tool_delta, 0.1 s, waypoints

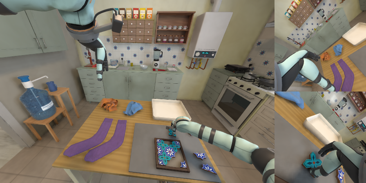R 277 580 458, 0 100 0, 24 0 97, 48, tips 12 9 105, 17 70 105, 3 70 105. L -114 96 302, 0 100 0, 13 0 -99, 81, tips 13 10 103, 18 -89 104, 3 -90 105. Base. Camera 622, 1 48 88, 100 -2 0

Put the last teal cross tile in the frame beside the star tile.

R500500512500500500493t501503500i500498500m500498500 L500500500 B500499500
